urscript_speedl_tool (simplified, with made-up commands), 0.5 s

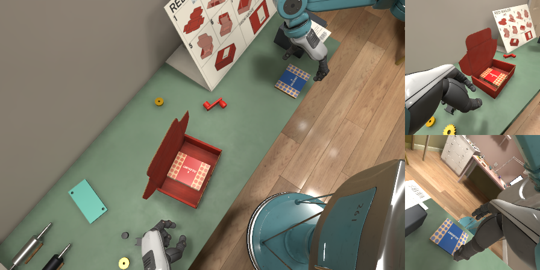R 292 671 439, 0 100 0, 82 0 -58, 93, tips 15 -7 124, 21 101 125, 4 101 125. L -61 658 -21, 38 87 32, 65 -1 -76, 11, tips 15 -29 124, 15 -66 125, 6 -44 75. Base. Camera 770, 0 95 32, 100 0 0

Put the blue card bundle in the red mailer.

right: speedl(in_tool([0.014, -0.006, 0.146, 0.00, 0.00, 0.02]), a=5)
right: rq_move(3)
right: set_thumb([0.000, 0.000, 0.000])
right: set_index([0.000, 0.002, 0.000])
right: set_middle([0.000, 0.000, 0.000])
left: speedl(in_tool([0.000, 0.000, 0.000, 0.00, 0.00, 0.00]), a=5)
left: rq_move(224)
left: set_thumb([0.000, 0.000, 0.000])
left: set_index([0.000, 0.000, 0.000])
left: set_middle([0.000, 0.000, 0.000])
set_base([0.000, 0.000, 0.000])
